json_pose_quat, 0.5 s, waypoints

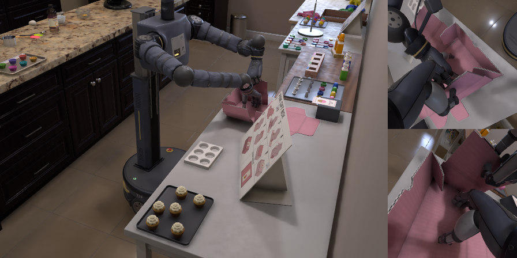R 555 8 18, 1 1 -100, 12 99 2, 83, tips 16 -2 125, 21 97 125, 3 95 126, -13 97 122, -28 97 106. L 544 78 123, 12 38 -92, -7 93 37, 0, tips 18 -36 106, 20 -51 105, 6 -46 62, -10 -43 56, -22 -42 51. Base. Camera 1233 -1684 964, -44 74 -52, 85 52 3
{"right": {"position": [0.555, 0.008, 0.018], "rotation": [0.005, 0.058, 0.998, 0.007], "gripper": 0.083, "thumb": [0.016, -0.002, 0.125], "index": [0.021, 0.097, 0.125], "middle": [0.003, 0.095, 0.126], "ring": [-0.013, 0.097, 0.122], "little": [-0.028, 0.097, 0.106]}, "left": {"position": [0.544, 0.078, 0.123], "rotation": [0.067, -0.024, 0.979, 0.191], "gripper": 0.000, "thumb": [0.018, -0.036, 0.106], "index": [0.020, -0.051, 0.105], "middle": [0.006, -0.046, 0.062], "ring": [-0.010, -0.043, 0.056], "little": [-0.022, -0.042, 0.051]}, "base": [0.000, 0.000, 0.000]}

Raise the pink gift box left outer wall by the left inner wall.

{"right": {"position": [0.554, 0.007, 0.013], "rotation": [0.001, 0.059, 0.998, 0.003], "gripper": 0.085, "thumb": [0.015, -0.002, 0.124], "middle": [0.004, 0.097, 0.126], "ring": [-0.013, 0.097, 0.121]}, "left": {"position": [0.544, 0.079, 0.119], "rotation": [0.063, -0.023, 0.980, 0.187], "thumb": [0.019, -0.044, 0.102], "index": [0.020, -0.050, 0.105], "middle": [0.006, -0.044, 0.063], "ring": [-0.011, -0.043, 0.056], "little": [-0.021, -0.042, 0.051]}}
